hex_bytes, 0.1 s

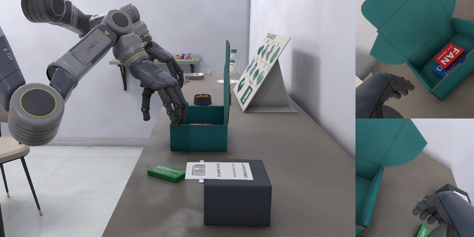R -37 233 880, 1 100 -1, 90 -1 -43, 75, tips 15 2 124, 21 92 126, 4 92 125, -13 92 122, -28 94 107. L -57 209 1195, 0 100 0, -96 0 27, 96, tips 15 12 123, 21 -106 124, 4 -107 125, -13 -107 122, -28 -104 102. Base. Camera 342, 0 26 97, 100 1 0

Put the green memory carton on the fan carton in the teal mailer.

7C87E17F17F880E80038C8008008008008008008008008008008008008008008008328297E680A7F38000008008008008008008008008008008008008008008008007BA8197AE
